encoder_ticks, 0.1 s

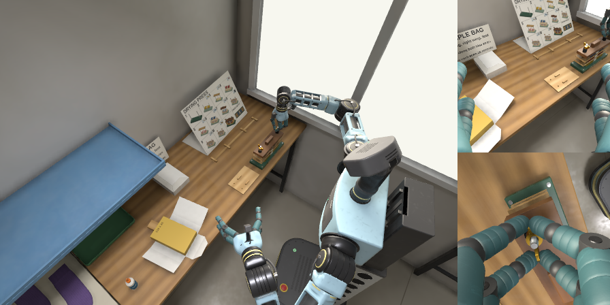R joints 75 80 -68 95 -92 97 53, 444 -454 145, 0 -1 -100, -79 62 0, 0, tips 18 -11 132, 19 4 129, -19 11 132, -19 -3 130. L joints 15 56 36 132 -71 80 -98, 393 237 404, 58 -75 -33, -79 -61 -1, 112, tips 19 66 131, 19 -66 131, -19 -66 131, -19 66 131. Torso joints 652. Base. Camera 260 596 1231, 26 -56 -78, -92 -40 -1
2900,2955,1269,3129,997,3154,2648,0,18,-11,132,19,4,129,-19,11,132,-19,-3,130,2219,2685,2454,3546,1243,2955,931,112,19,66,131,19,-66,131,-19,-66,131,-19,66,131,652,0,0,2048

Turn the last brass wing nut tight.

2901,2953,1269,3128,996,3154,2652,2,18,-14,132,19,7,129,-19,14,132,-19,-6,130,2219,2685,2453,3545,1243,2954,930,112,19,66,131,19,-66,131,-19,-66,131,-19,66,131,652,0,0,2048
